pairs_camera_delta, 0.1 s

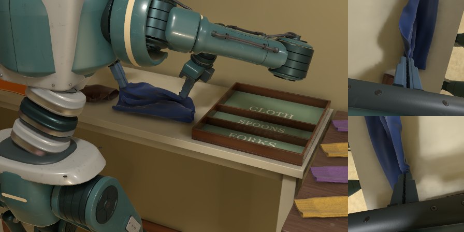R 32 -68 1515, -35 70 62, 48 -44 76, 2. L -154 -100 1583, 38 87 30, -38 45 -81, 3. Base. Camera 719, 1 -89 -46

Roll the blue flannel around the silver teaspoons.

R: position x=-3 y=+2 z=-6 rotation rx=+2.5 ry=-4.0 rz=-3.0 grip=+2 | L: position x=-4 y=+3 z=-6 rotation rx=+2.4 ry=+5.5 rz=+0.9 grip=+2 | base forward=+0 left=+0 turn_left=+0.0
